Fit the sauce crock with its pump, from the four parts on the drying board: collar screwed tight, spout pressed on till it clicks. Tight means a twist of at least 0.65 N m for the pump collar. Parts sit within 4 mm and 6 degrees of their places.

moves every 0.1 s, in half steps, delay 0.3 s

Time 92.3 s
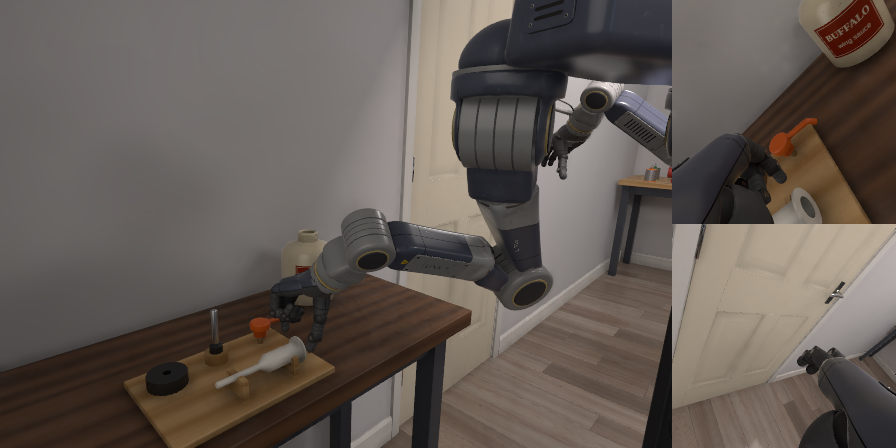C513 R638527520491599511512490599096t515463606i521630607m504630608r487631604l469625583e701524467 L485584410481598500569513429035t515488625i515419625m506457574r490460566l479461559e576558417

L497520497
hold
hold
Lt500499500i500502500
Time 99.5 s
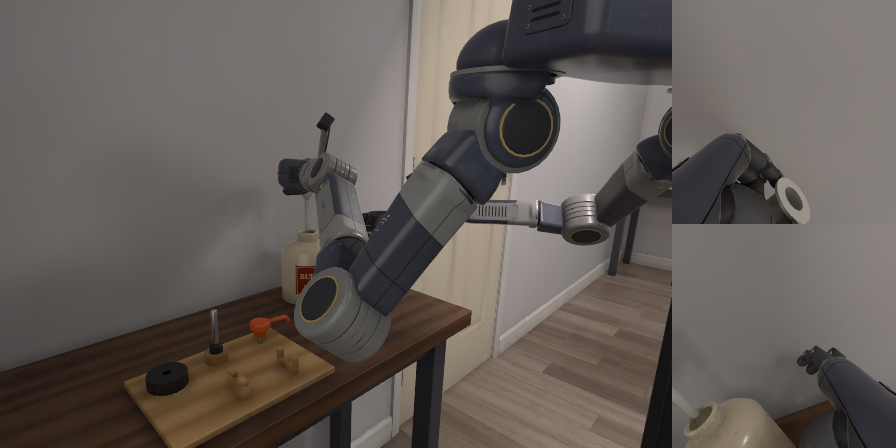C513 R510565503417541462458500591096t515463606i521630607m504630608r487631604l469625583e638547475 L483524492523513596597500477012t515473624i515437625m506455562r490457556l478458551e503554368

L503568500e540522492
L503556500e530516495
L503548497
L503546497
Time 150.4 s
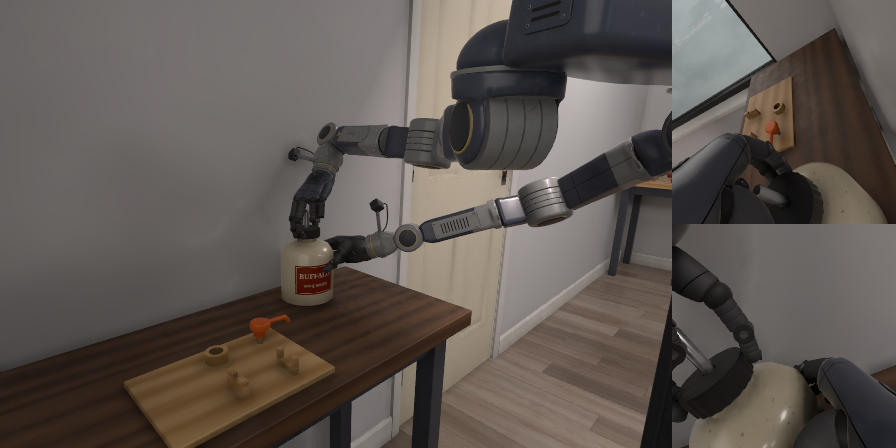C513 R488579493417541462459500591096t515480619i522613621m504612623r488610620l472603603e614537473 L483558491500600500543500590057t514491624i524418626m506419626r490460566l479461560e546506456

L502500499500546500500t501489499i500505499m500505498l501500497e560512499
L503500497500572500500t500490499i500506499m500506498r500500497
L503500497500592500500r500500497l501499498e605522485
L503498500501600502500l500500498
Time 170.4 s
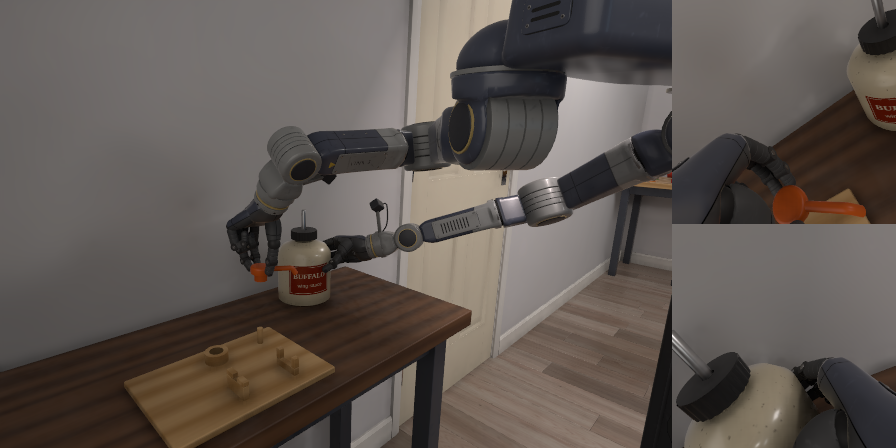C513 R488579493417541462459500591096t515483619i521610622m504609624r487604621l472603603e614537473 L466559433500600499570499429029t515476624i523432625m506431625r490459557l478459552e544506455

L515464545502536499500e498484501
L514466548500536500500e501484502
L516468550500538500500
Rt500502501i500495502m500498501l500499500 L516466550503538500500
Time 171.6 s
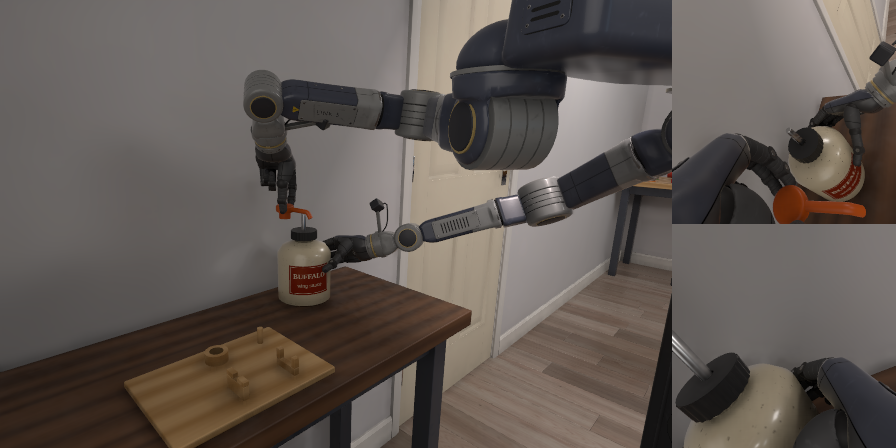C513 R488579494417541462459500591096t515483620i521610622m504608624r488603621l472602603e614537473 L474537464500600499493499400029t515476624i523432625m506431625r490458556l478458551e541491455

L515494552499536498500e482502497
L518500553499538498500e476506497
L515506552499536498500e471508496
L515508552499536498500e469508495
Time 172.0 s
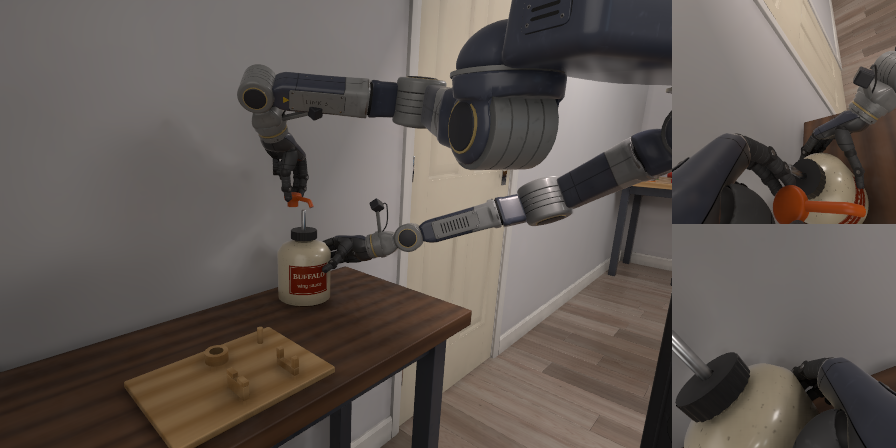C513 R488579493417541462459500591096t515483620i521609622m504608624r488603621l472602603e614536474 L477534476500600498465499406029t515476624i523432625m506431625r490458556l478458551e539486454

L514514538499534498500
L510520521499528498500
L504516507502518499500
L503506500
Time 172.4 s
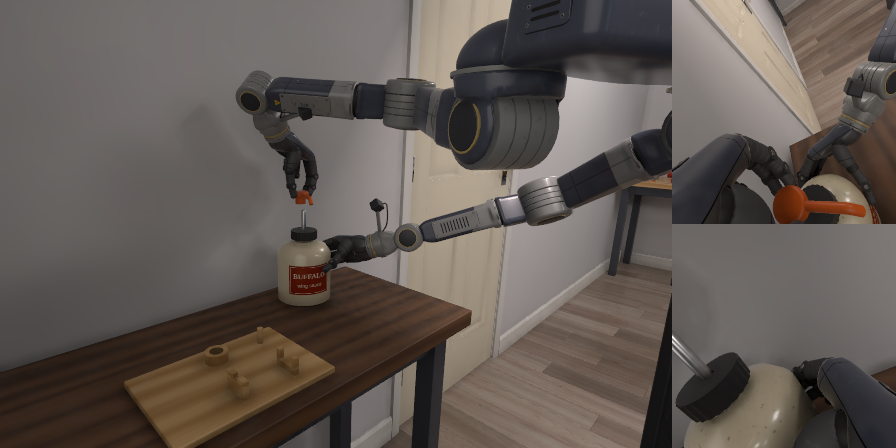C513 R488579493417541462459500591096t515483620i521609622m504608624r488603621l472602603e614536473 L480535488501600496440497420029t515476624i523432625m506431625r490458556l478458551e534487453

L503500497500500500500
hold
hold
L503502497
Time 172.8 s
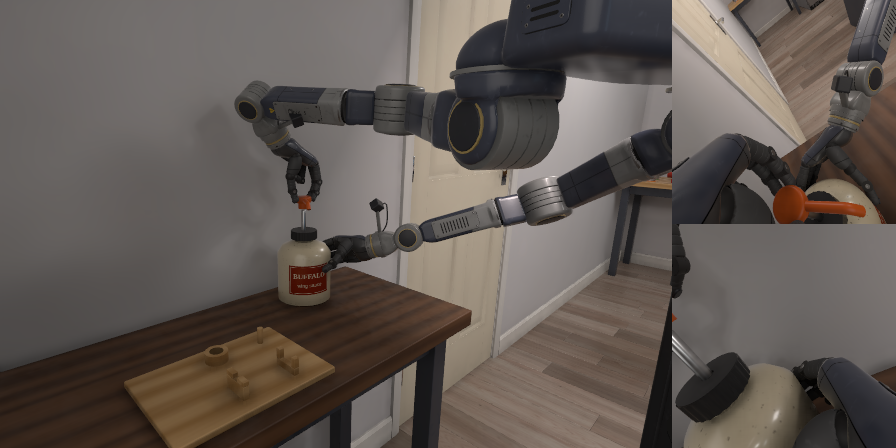C513 R488579494417541462459500591096t515483620i521609622m504608624r488603621l472602603e614536473 L481538491502600496429498429029t515476624i523432625m506431625r490458556l478458551e530490453

Rt501502501m500499500r499499501 L503506497500500503500
L504510499
L503510497500500503500
L503506497
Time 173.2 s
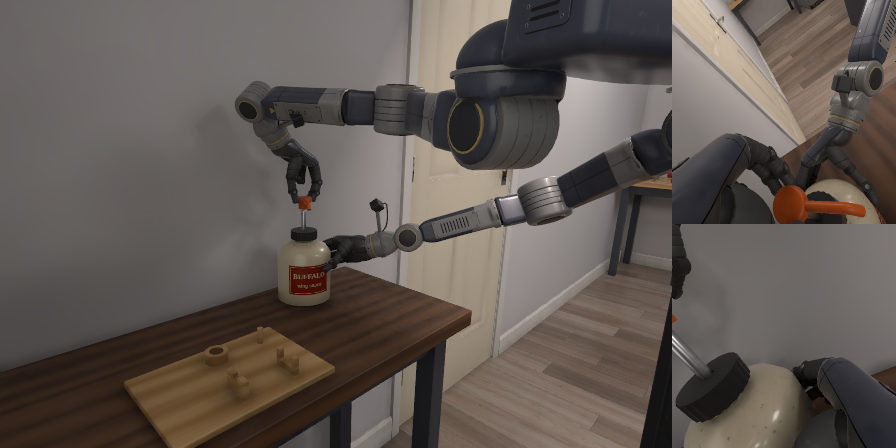C513 R488579493417541462459500591096t515483620i521609622m504608624r488603621l472602603e614536473 L481539491502600495430498429029t515476624i523432625m506431625r490458556l478458551e530490453

hold
hold
hold
hold
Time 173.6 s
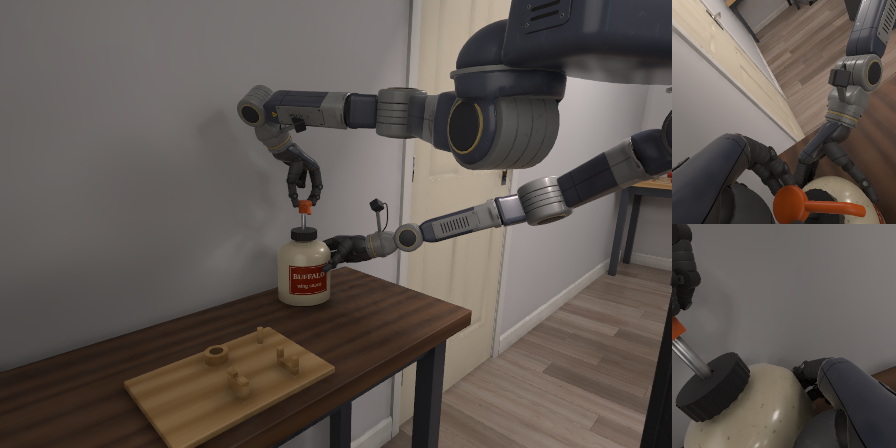C513 R488579493417541462459500591096t515483620i521610622m504609624r487604622l472602603e614536474 L481541491500600495430496429029t515476624i523432625m506431625r490458556l478458551e531491453

L502504499t502479494i499511498m500510497r500499500
L502510499t504466487i498517495m500516494l501501501
L502512496t505460483i498520493m500520492l501501500
L502512496t505459482i497522492m499521491
Rt500502500 L503516497
Rr501499500 L503522497
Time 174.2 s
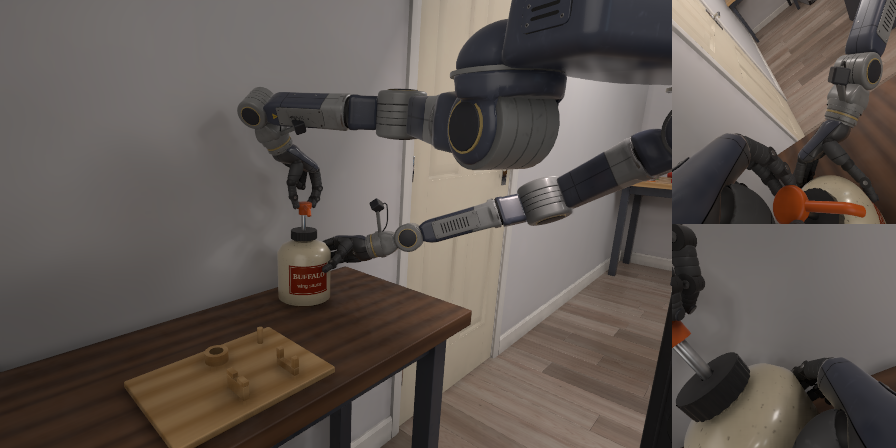C513 R488579493417541462458500591096t515483620i521610622m504609624r487604622l472602603e614536474 L481542491500600495430496429029t515475624i524432625m506431625r490457556l478458551e531492453

Rt500501500i501495502 L502528499l500499500
L502530499
L502530499497500500500
Rt500502501i500495502m501497501r500499500
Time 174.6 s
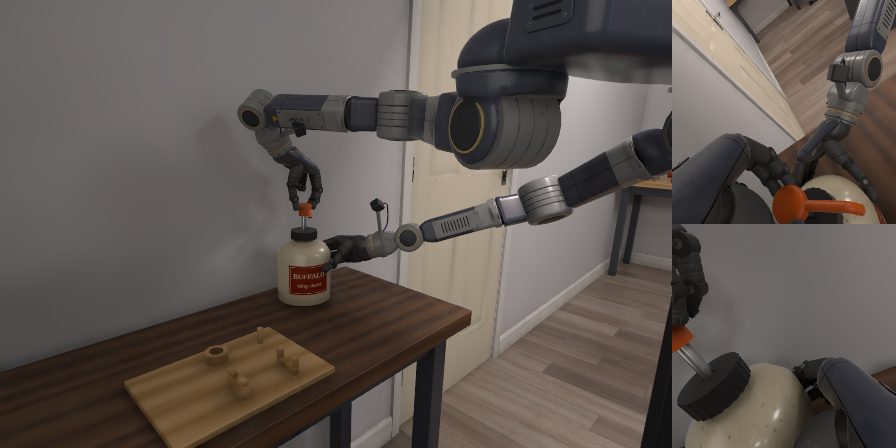C513 R488579493417541462459500591096t515484620i521610622m503609624r487604622l472602603e614536474 L481543491500600496429497429028t515475624i523432625m505432625r490457556l478459551e531493453

hold
Rt500501500 L500530497
Ri500494502 L500528497
Rr500498501 L500520497
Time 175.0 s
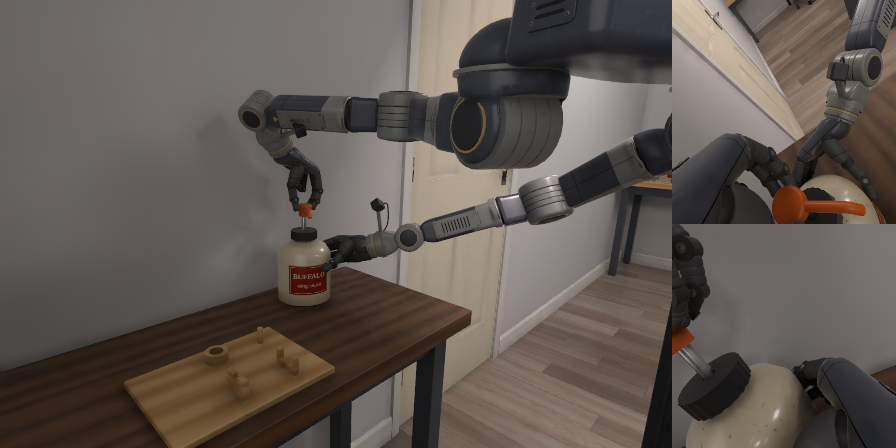C513 R488579493417541462459500591096t515484620i521611622m504610624r488604621l472602603e614536474 L482543491499600495429496429028t515476624i523433625m505433624r490457556l478458551e531493453

L500510497
Ri500495502m500498500 L500500497
Rt500502501i500496502r500501500 L502490499e496486498
L502482499e496484498
Rt500503501i500497501 L502476496
L502482496
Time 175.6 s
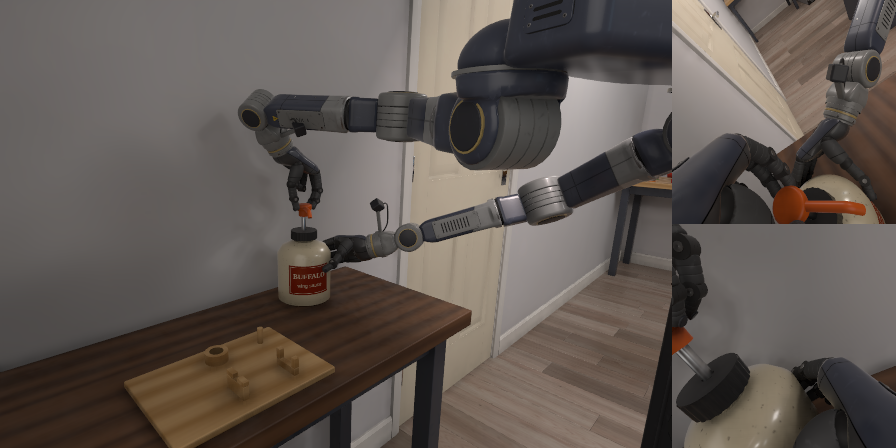C513 R488579494417541462459500591096t515483620i521609622m504608624r488603622l472602603e614536473 L481543491500600495429496429028t516476624i523433625m505433624r490457556l478458551e531493453

L503492497
hold
hold
Rt500501500i500498500e502512493 L504498499
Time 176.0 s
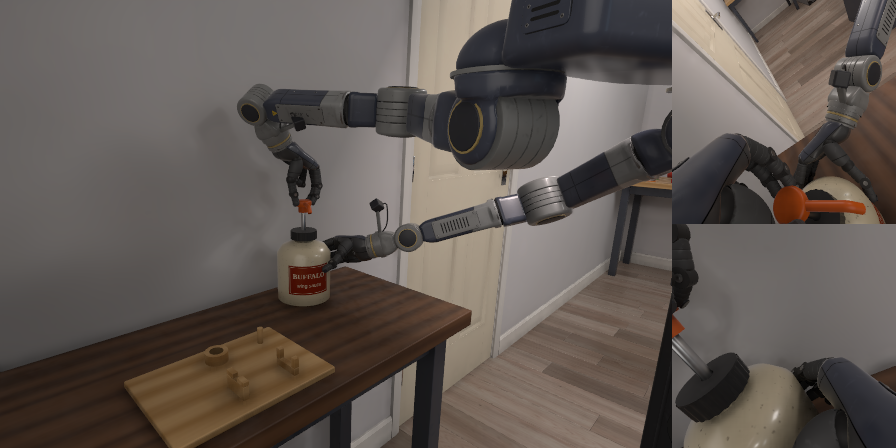C513 R488579493417541462458500591096t515483620i521610622m504608624r487605622l472602603e614536474 L481540491500600494429496429028t516476624i523433625m505433625r490457556l478458551e531491453

R505496493499502498500t500499500i500499500m500499500 L504506499
Rt500498499i500502499m500502499r500502500l500502499 L503512497
Rt500497498i500503498m500503498r500503499l500503498 L503516497t502468488i499516495m501515494
R503498495t498496498i500504498m500504498r500504498l500505497 L503510497500502500500t501489498i500506499m500505499
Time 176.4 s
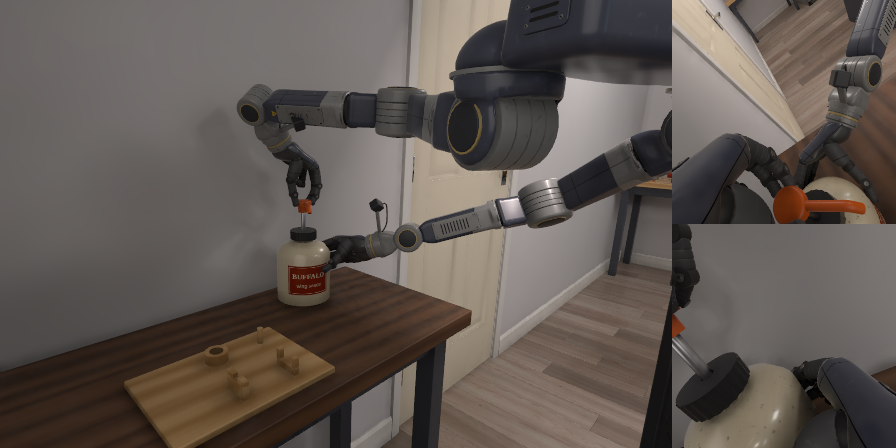C513 R488579493417541462459501591096t515483620i521610622m504609624r487605622l472602603e614538473 L481540491500600495429496429028t516476624i523433625m505433625r490457556l478458551e531491453

R503498495498500501500t499493497i500509494m500509494r500512493l500510493 Lt500501500i500499500m500499500
R505496496t501486491i500515488m500513490r500519487l499514489 L503502497500502500500t500502500i499498500m499498500
Rt501486489i500514488m500516487l498516486 Lt500502500i499497500m500497500
Rt500491492l498511489 Lt500503500i499496500m500496500
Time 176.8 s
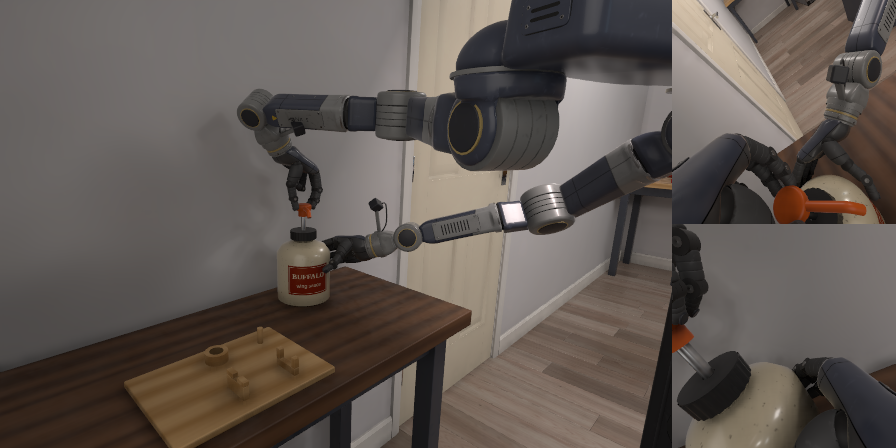C513 R488579493417541462459501591096t514479618i521614620m504613622r487609620l472606601e615541471 L481543491500600495429496430029t516477625i524432625m505432625r490457556l478458551e531492453

Rt500496496i500504497r500507494l499506493 L503496500500498500500t500511499i500487500m500488500r500502503l501502502
R503496495503500500500t500499498r500505496 L503480500t500517499i501480500m501481500r500501503l500501503
R506496495504498502500l500501498e498486510 L505462496500496500500t500514500i501485500m501485500r500502506l500501504
R517490499t500499499e515506503 L510452487502490499500r500500504l500501503
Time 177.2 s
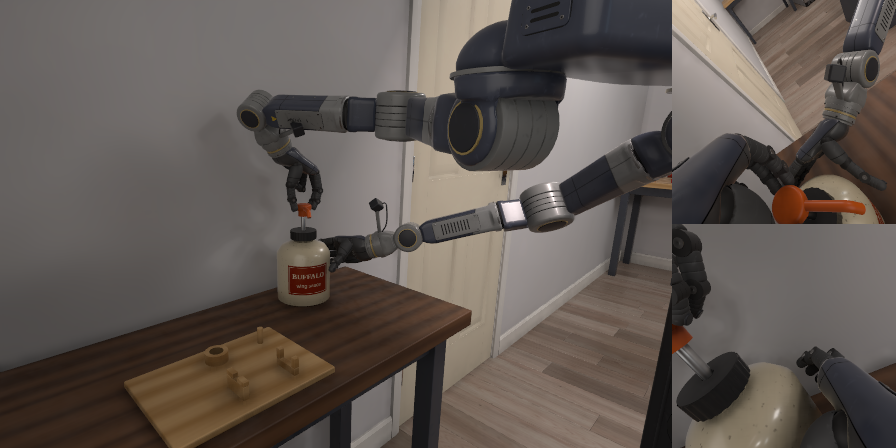C513 R488579493417541462459502591096t515465608i521629607m504629609r487626608l470623586e615540472 L481543491500600494428496430037t516480625i522428625m505428625r490457556l478458551e531493453

R529478510e533536490 L516448479502484496500i500499500m501498500r500500502l501503504
R547470515e551544489 L520454470502478493500r500500502l501502503e527464501
R563456525e562534500 L524466464502472493500r500500502e533456499
R573452528e569522510 L526474460501470492500t499499500r500500502l500500501e537454498
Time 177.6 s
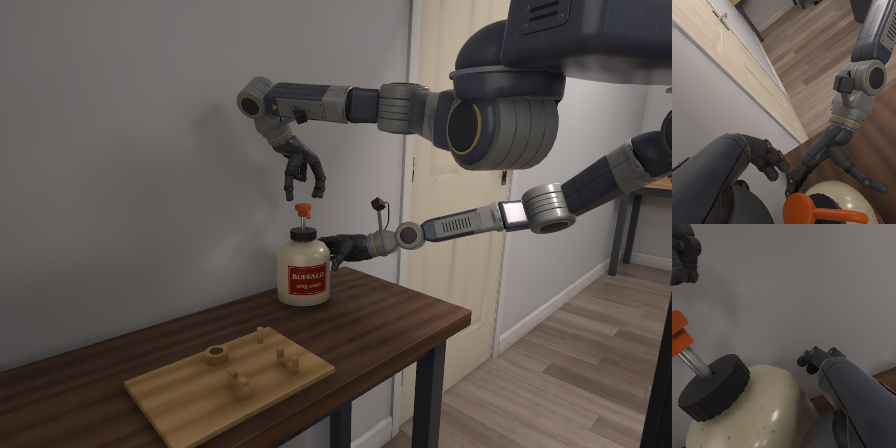C513 R489578493417541462458500591096t515464606i521630607m504630608r487631605l469625583e616540472 L482535489501600495433497426070t516496624i524411625m506411625r490459562l478460556e532489453

R572452526e565510516 L526478460502470490500r500500502l500499501e535454494
R559458521e553502513 L526478460502470490500e533460493
R546470514e539500512 L525480458501468492500r500501501l500499501e535472494
R526482507e522498508 L523482462501470492500r500501501
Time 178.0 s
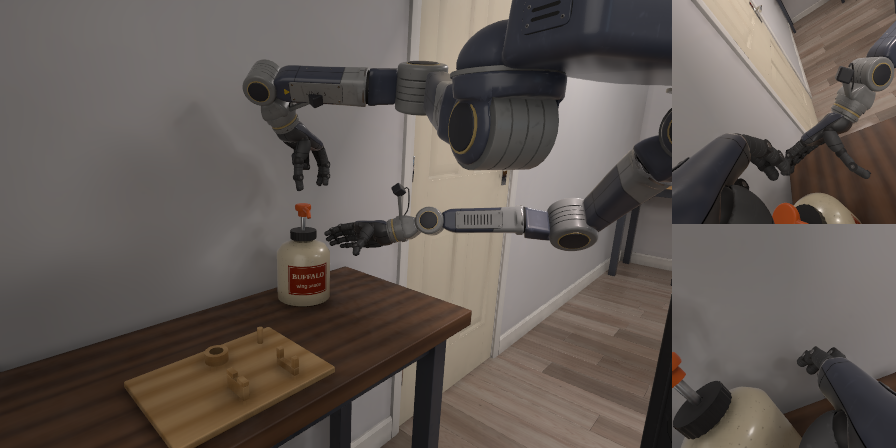C513 R503569500417541462459500591096t515463606i521630607m504630608r487631605l469625583e629549471 L487528481508600498450502414070t515496624i523411625m506411625r490459564l479462558e540480453

R510492502e507496505 L520482468502476493500
Re500496503 L513486478502486496500
R500498497 L505496490500494497500
hold
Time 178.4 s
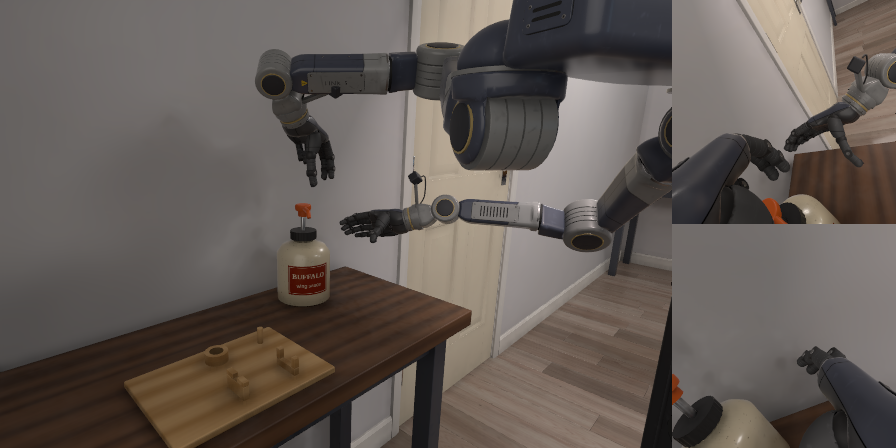C513 R511564503417541462458500591096t515463606i521630607m504630608r487631605l469625583e638550473 L492524474515599503471507405070t515496624i523411625m506411625r490460566l478461559e548473452

hold
hold
L503498497
hold
